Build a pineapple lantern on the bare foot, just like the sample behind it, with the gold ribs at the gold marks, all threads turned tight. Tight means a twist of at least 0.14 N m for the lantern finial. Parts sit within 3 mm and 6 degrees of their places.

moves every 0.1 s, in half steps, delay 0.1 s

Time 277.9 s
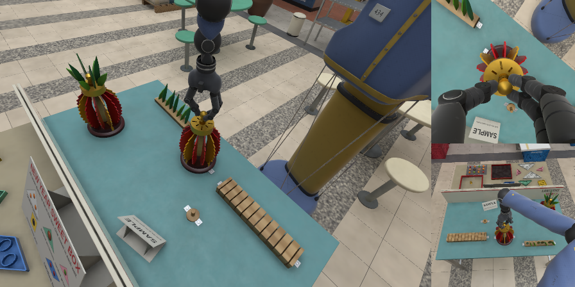C549 R502632400503600498589496455015t500481676i515518678m485517678e510520506

R504496500500598500500
R504496500500598500500
R504496498500596500500
R504496498500598500500e499520506
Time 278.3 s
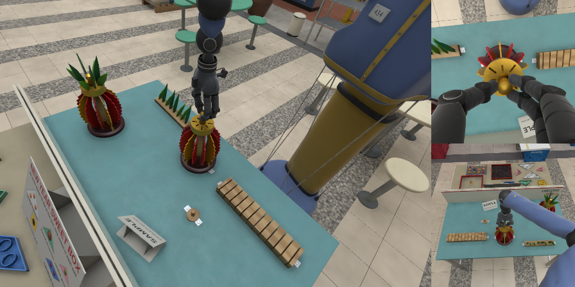C549 R503632400501600497537496407015t500481676i515518678m485517678e510526508

R504496498500594500500
R504496496500590500500
R504496496500586500500
R504496496500578500500
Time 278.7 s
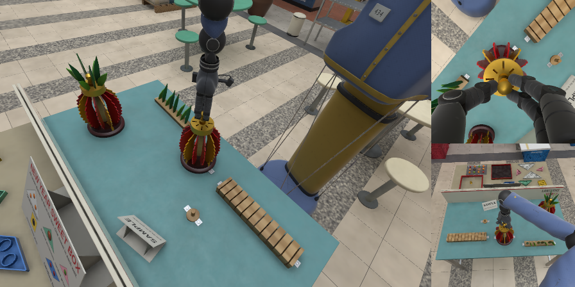C549 R503632400499600497479497402015t500480676i515518678m485517678e510528509

R504496496500566500500
R502496496500542500500
R502496496
hold
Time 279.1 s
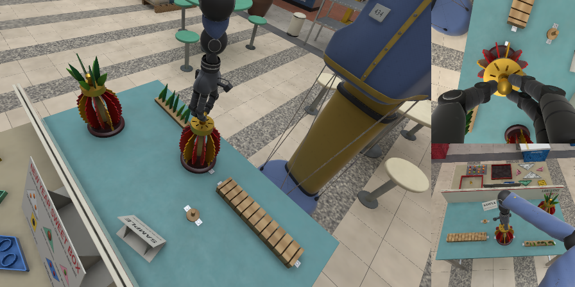C549 R503632400498600497442497419015t500480676i515518678m485516678e510532508

hold
Rt500511496i500492497m500492497
Rt500501500i500499500m500499500
Rt500499500i500501500m500501500
Rt500498500i500503500m500503500
Rt500497500i500504500m500504500
Ri500504500m500504500
Rt500498499m500503500
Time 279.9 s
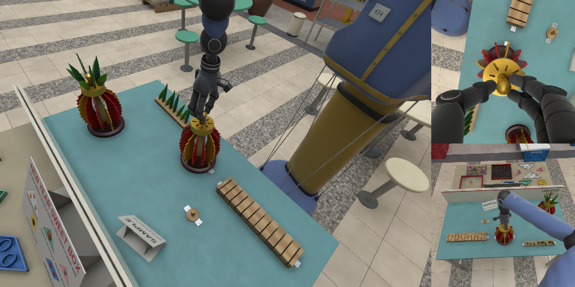C549 R503632400498600497442497418022t500476677i515521678m485520678e510532508

hold
Ri500501500m500503500
hold
R504498500500488500500e498484498
R504498500500464500500t500500501
